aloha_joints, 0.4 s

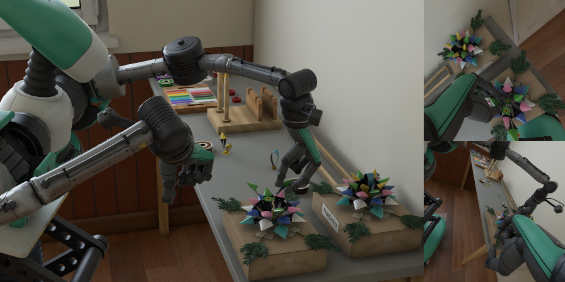R joints 144 79 -106 112 135 -80 -37, 415 -229 254, -8 8 -99, 25 97 6, 13, tips 17 27 106, 17 66 108, 6 44 74, -10 40 66, -22 39 59. L joints 120 9 -101 53 104 -91 62, 607 12 155, -52 -18 -83, -79 -27 55, 8, tips 15 -35 125, 24 -57 126, 6 -59 126, -10 -40 64, -21 -39 58. Torso joints 153. Base. Camera 575 -1127 774, -10 90 -42, 99 11 0
[2.091, 0.155, -1.765, 0.934, 1.820, -1.585, 1.085, 0.08, 0.015, -0.035, 0.125, 0.024, -0.057, 0.126, 0.006, -0.059, 0.126, -0.010, -0.040, 0.064, -0.021, -0.039, 0.058, 2.521, 1.379, -1.852, 1.961, 2.363, -1.392, -0.641, 0.13, 0.017, 0.027, 0.106, 0.017, 0.066, 0.108, 0.006, 0.044, 0.074, -0.010, 0.040, 0.066, -0.022, 0.039, 0.059, 0.153, 0.000, 0.000, 0.000]

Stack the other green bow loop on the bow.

[2.081, 0.141, -1.766, 0.910, 1.815, -1.580, 1.076, 0.00, 0.015, -0.038, 0.124, 0.023, -0.055, 0.125, 0.006, -0.057, 0.125, -0.010, -0.040, 0.064, -0.021, -0.039, 0.058, 2.521, 1.379, -1.852, 1.961, 2.363, -1.392, -0.641, 0.13, 0.017, 0.028, 0.107, 0.017, 0.066, 0.108, 0.006, 0.044, 0.074, -0.010, 0.040, 0.066, -0.021, 0.039, 0.059, 0.153, 0.000, 0.000, 0.000]
